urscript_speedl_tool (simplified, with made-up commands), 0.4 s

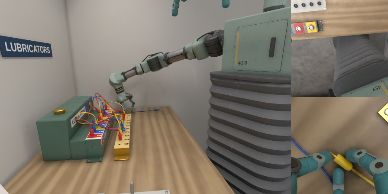R -127 362 1099, 30 95 9, -91 32 -26, 26, tips 0 -22 146, 18 9 151, -19 9 151. L 135 -134 491, 0 100 0, -48 0 88, 142, tips 0 82 147, 71 -41 147, -71 -41 147. Base. Camera 384, -1 23 97, 100 3 0

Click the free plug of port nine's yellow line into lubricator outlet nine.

right: speedl(in_tool([0.000, -0.001, -0.002, 0.00, 0.00, 0.00]), a=5)
right: rq_move(211)
right: set_thumb([0.000, 0.000, 0.000])
right: set_index([-0.014, -0.007, -0.001])
right: set_middle([0.004, -0.003, -0.001])
left: speedl(in_tool([0.000, -0.001, 0.000, 0.00, 0.00, 0.00]), a=5)
left: rq_move(0)
left: set_thumb([0.000, 0.000, 0.000])
left: set_index([0.000, 0.000, 0.000])
left: set_middle([0.000, 0.000, 0.000])
set_base([0.000, 0.000, 0.000])
